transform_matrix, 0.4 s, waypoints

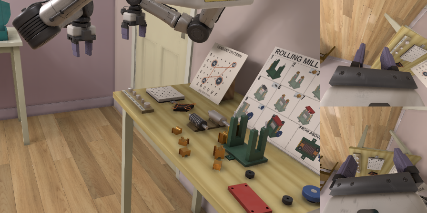R 512 -161 1019, 0 0 -100, 0 -100 0, 94. L 434 177 1002, 0 0 -100, -11 -99 0, 41. Base. Camera -666 905 1342, 62 -68 -39, -72 -69 6
right matrix: 1.000 0.000 -0.001 0.512 0.000 -1.000 0.000 -0.161 -0.001 0.000 -1.000 1.019; gripper: 0.094
left matrix: 0.993 -0.115 0.004 0.434 -0.115 -0.993 0.002 0.177 0.004 -0.003 -1.000 1.002; gripper: 0.041
base: 0.000 0.000 0.000

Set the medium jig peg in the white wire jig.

left matrix: 0.964 -0.267 -0.002 0.320 -0.267 -0.964 0.000 0.078 -0.002 0.000 -1.000 0.944; gripper: 0.029
